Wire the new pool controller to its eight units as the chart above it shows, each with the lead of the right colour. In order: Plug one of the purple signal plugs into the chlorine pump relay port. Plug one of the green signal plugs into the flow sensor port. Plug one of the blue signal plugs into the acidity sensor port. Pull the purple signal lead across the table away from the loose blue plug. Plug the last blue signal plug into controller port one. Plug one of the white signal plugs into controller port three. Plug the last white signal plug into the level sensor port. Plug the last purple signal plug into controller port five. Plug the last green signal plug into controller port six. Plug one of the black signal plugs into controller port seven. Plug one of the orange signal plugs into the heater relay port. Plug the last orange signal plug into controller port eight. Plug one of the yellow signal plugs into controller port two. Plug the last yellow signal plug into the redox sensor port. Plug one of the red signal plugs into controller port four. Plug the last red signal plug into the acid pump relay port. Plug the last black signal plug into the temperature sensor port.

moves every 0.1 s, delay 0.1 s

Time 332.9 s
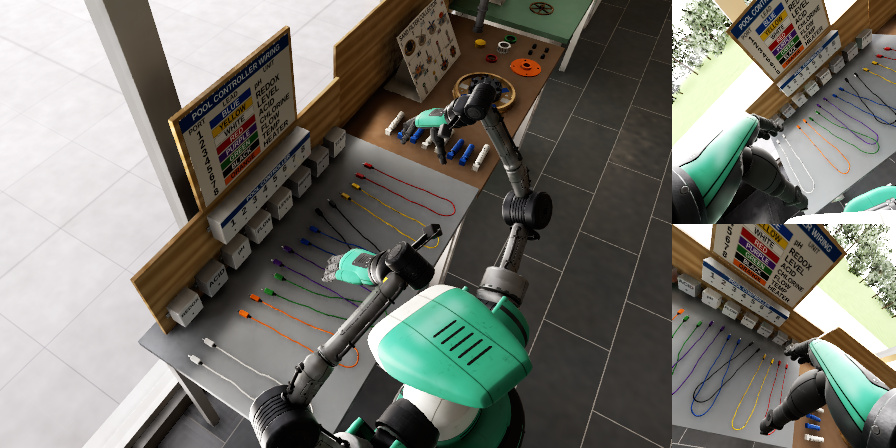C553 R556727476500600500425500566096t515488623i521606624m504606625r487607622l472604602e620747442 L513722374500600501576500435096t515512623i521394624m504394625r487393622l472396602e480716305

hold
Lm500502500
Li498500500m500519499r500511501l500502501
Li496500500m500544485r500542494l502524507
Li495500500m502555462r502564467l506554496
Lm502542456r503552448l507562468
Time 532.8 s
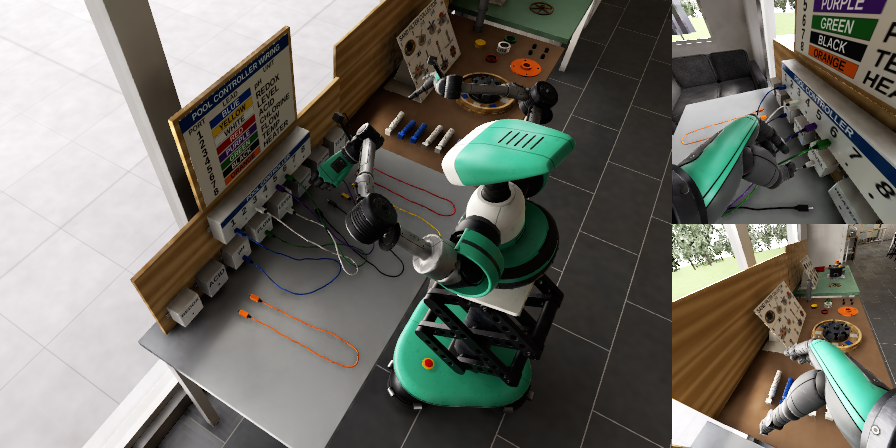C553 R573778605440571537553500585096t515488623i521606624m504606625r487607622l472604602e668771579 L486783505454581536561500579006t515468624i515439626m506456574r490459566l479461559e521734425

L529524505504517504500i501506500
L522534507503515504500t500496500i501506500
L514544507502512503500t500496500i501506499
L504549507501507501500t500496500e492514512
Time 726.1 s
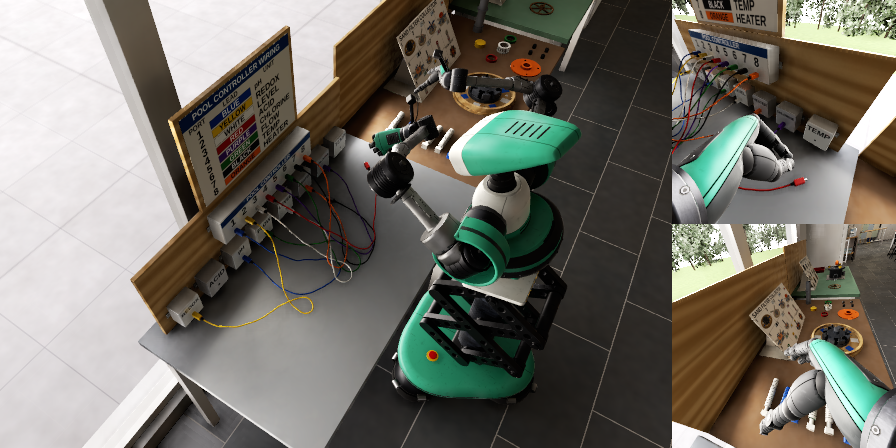C553 R579777613440571537553500585096t515488623i521606624m504606625r487607622l472604602e673770587 L535799563476576560594501535000t515462625i517451625m506456570r490459562l479460556e536744469

L501547502t500496499i500499500m500501502r500500502e485552506
L500539500e489547503
L500532499e493542502
L500522500e496529500
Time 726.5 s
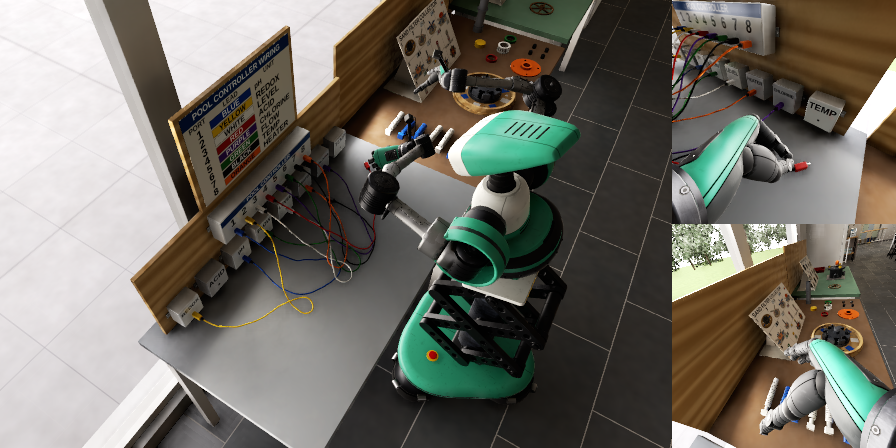C553 R578778613440571537553500585096t515488623i521606624m504606625r487607622l472604602e673770587 L536821565477576561594501534000t515462625i517451625m506457573r490460565l478460558e530766473

L500514500e498518499
L500507499
hold
hold
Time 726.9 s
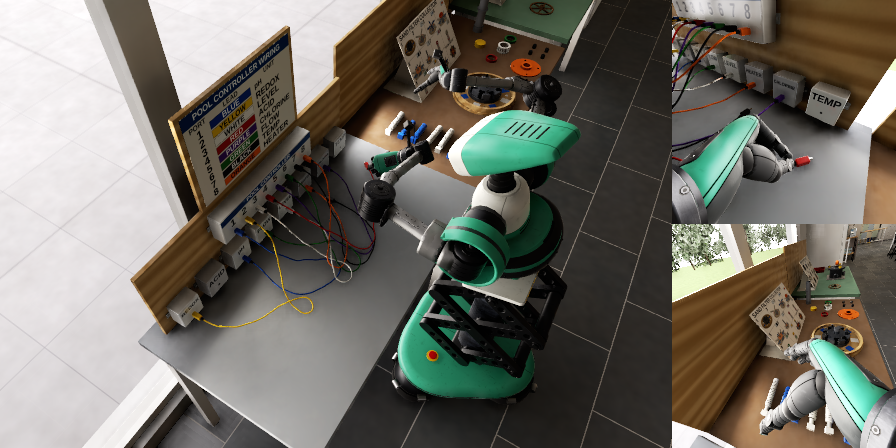C553 R578777613440571537553500585096t515488623i521606624m504606625r487607622l472604602e673770587 L535826565477576561594501534000t515462625i518451625m506457573r490460565l478460558e529774473

hold
hold
Lt500497499
hold
hold
Lt500496499
hold
Lr500500499
Lm500500499
hold
Lt500497499
Li500498500
hold
Li500499500
Lt500496499
hold
Ll501500499
hold
hold
hold
Li500498500
hold
hold
Lt500497499
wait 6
Lm500500499
hold
hold
Lr500500499
hold
hold
hold
hold
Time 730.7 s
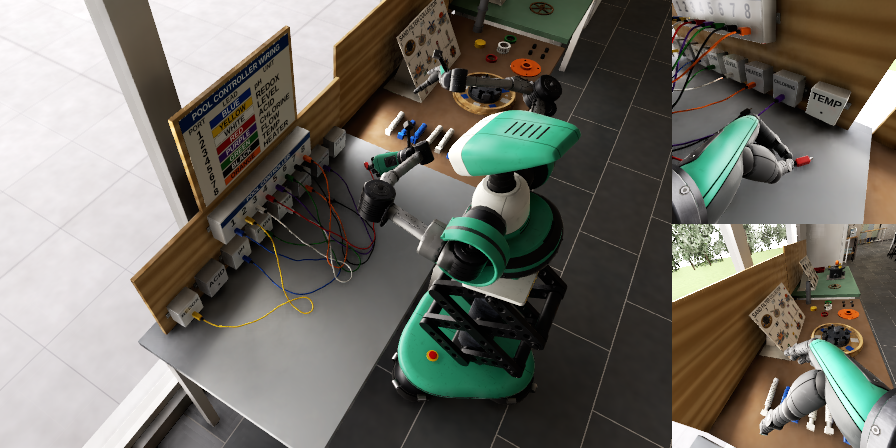C553 R578778613440571537553500585096t515488623i521606624m504606625r487607622l472604602e673770587 L536826565477576561594501534000t514462625i518451625m506457571r490460563l479460557e529774473

hold
L500500501
L499502503t500498499i500496501e500506500
L497505505t500505500i499489502m500500502r500500502l500500501e501510501
L496507507t500511500i498482502m500500503l500500502e501512501
L495508507501500500500t501512500i498482501r500500502e501512501
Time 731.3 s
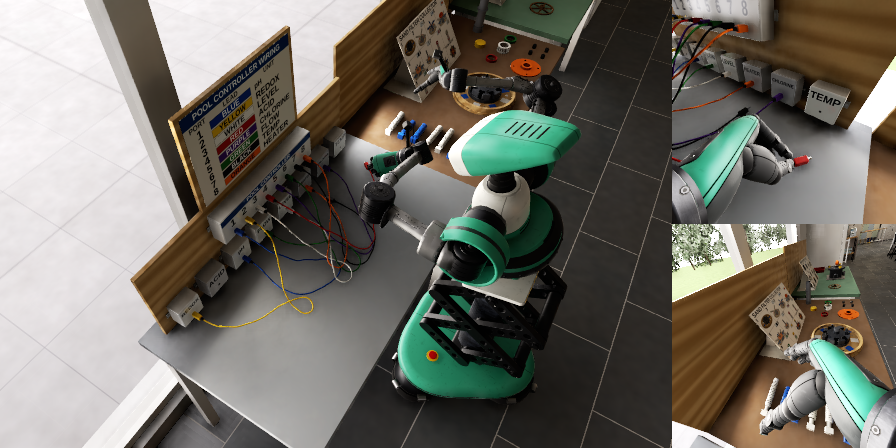C553 R578777613440571537553500585096t515488623i521606624m504606625r487607622l472604602e673770587 L535828566477576561594501534000t514464624i518447626m506457572r490460564l479460558e529777473

L496508507501500499500i498488499r500500502e501513501
L495507507t500503500i499495499r500500501l500501501e502512501
L496507507i499499499e503512502
L496507507e503512502
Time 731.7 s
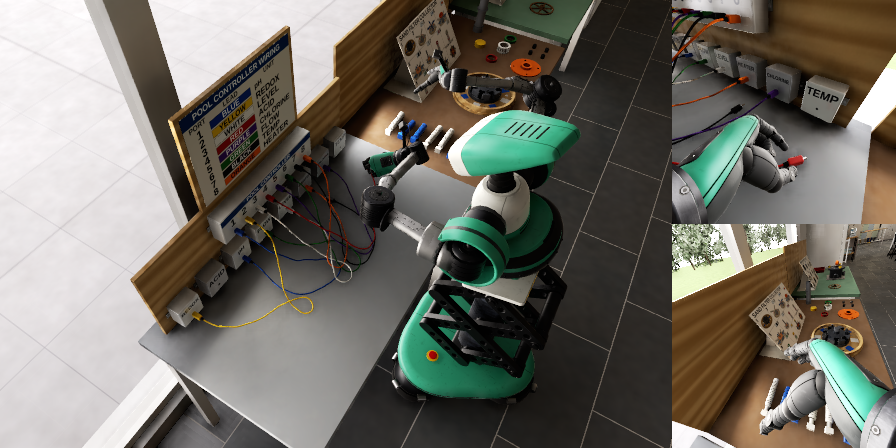C553 R578777613440571537553500585096t515488623i521606624m504606625r487607622l472604602e673770587 L532831569477576561594500535015t515474624i516432626m506457574r490460566l479461560e530782474

L497509506501500500500t500499500e503512501
L497509505e503512501
L498510504e503512500
L499512502e502513500
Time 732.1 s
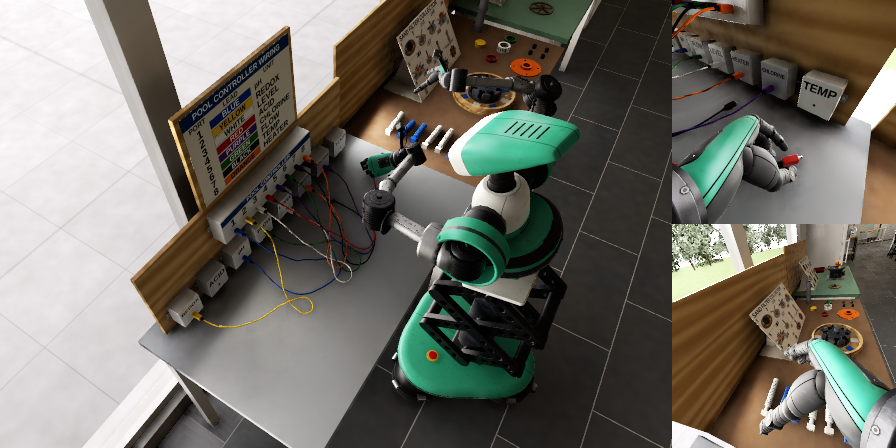C553 R578777613440571537553500585096t515488623i521606624m504606625r487607622l472604602e673770587 L531835572477575562594500535014t515474624i515433625m506457574r490460566l479461560e532787474

L500511501e502510499
L500509500
L500504500
hold
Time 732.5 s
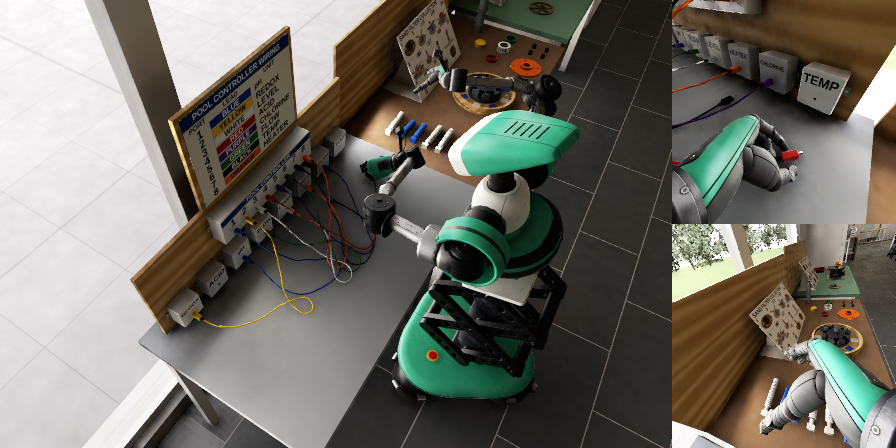C553 R578777613440571537553500585096t515488623i521606624m504606625r487607622l472604602e673770587 L531839572477575562594500535014t516473624i515433625m506457574r490460566l479461560e533791474

Lt499500500
hold
Lt499497500i500502500
L497500499t499495500i500504500
L495499499
L496499499t499495500i500505500
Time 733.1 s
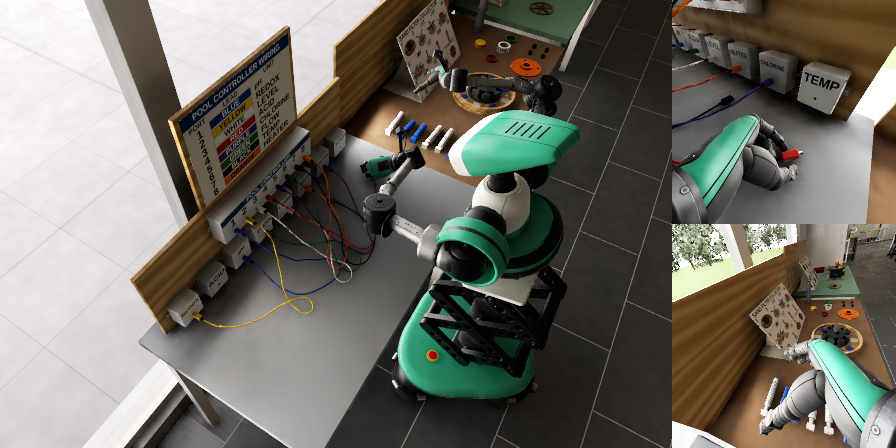C553 R579778613440571537553500585096t515488623i521606624m504606625r487607622l472604602e673770587 L531839572477575562594500535012t516472625i515433625m506457574r490460566l479461560e532791474

Lt499495500i500505500
Li500505500
Lt499495500i500506500
Lt500497499i501504499
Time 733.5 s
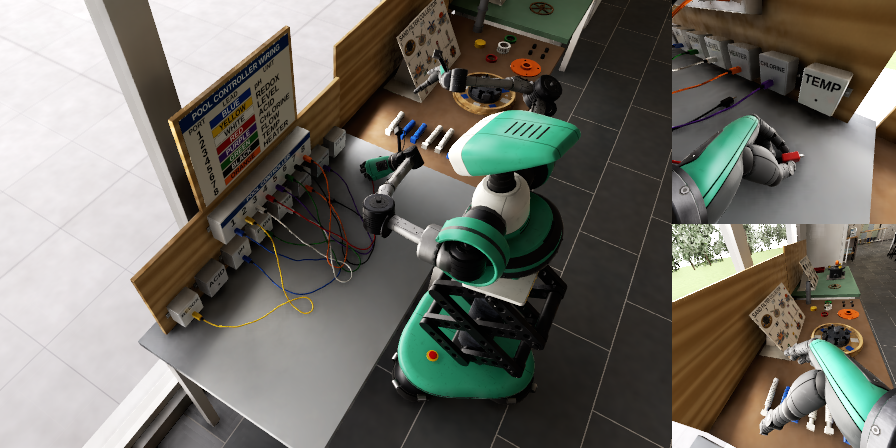C553 R578778613440571537553500585096t515488623i521606624m504606625r487607622l472604602e673770587 L529839572477575562594500535004t516466625i515439626m506457574r490460566l479461560e532791474

Lt501491497i502509497m500500498r500500498l500499498
Lt501485494i502514494m500500497r500500497l501500497
Lt501484494i502515494m500500497l501499497
Lt501488496i502512496m500500497r500500497l501499497
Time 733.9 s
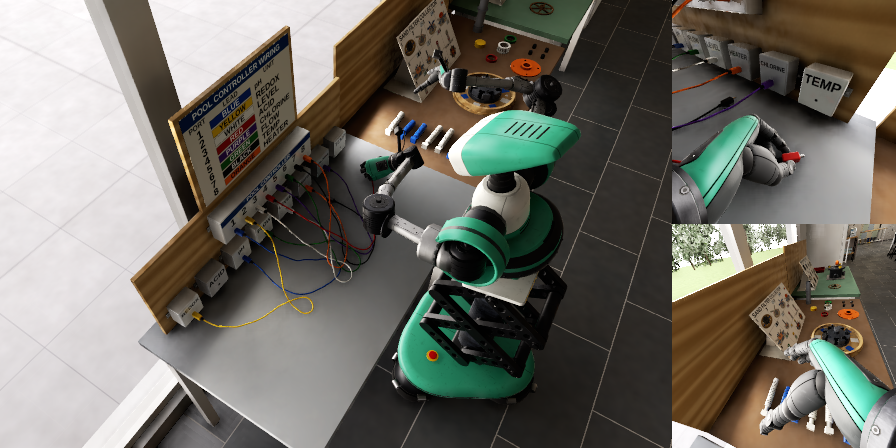C553 R578778613440571537553500585096t515488623i521606624m504606625r487607622l472604602e673770587 L529839572477575562594500535002t516465624i516441625m506457572r490460564l479461558e532791474

Lt500493498i501507498m500500497r500500497
Lm500500497l500500498
Lm500500497r500500497l500500498
Lt501492498m500500497l500500498
hold
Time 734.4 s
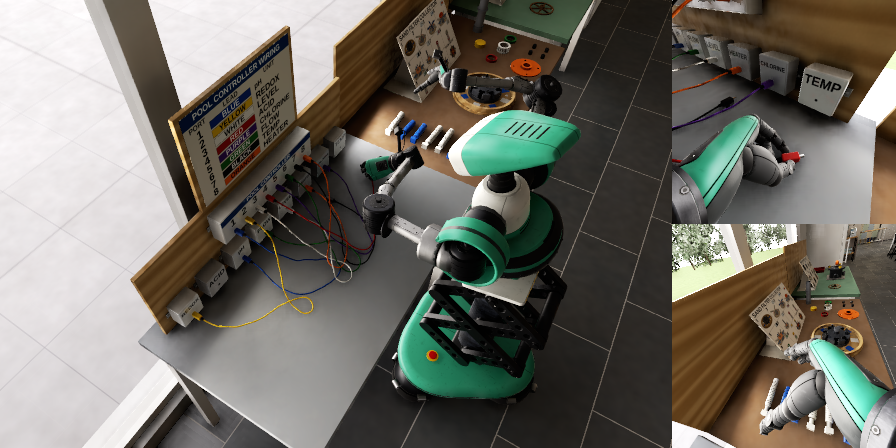C553 R578778613440571537553500585096t515488623i521606624m504606625r487607622l472604602e673770587 L529839572477575562594500535002t515465624i516441626m506456568r490460560l479460554e532791474

Lm500499498r500499499l500499498
L500498500
L500490499
L502478498m500500499r499499499
L503461497
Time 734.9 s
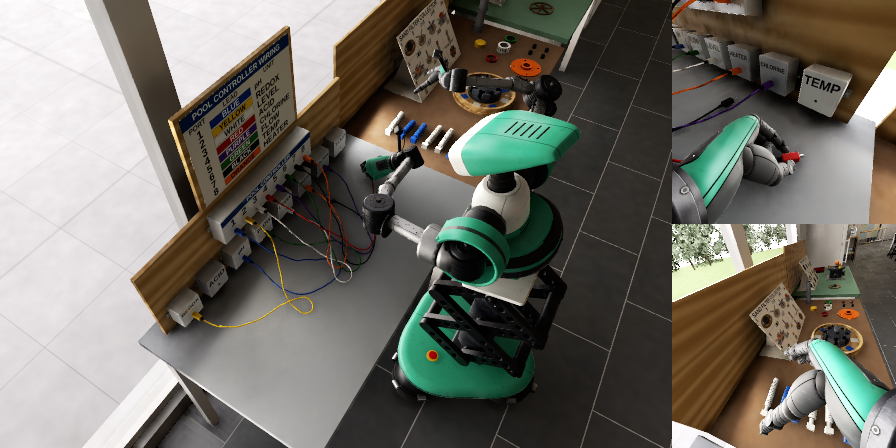C553 R578778613440571537553500585096t515488623i521606624m504606625r487607622l472604602e673770587 L529838572477575562594500535003t515465624i516441626m506455565r491459558l478459552e532790474

L504445496
L505435496t501491498i501508498r500499499e495463498
L505431495t501490497i501510497m500500499e498450498
L505429495t501488496i502512496r500499499e502443497
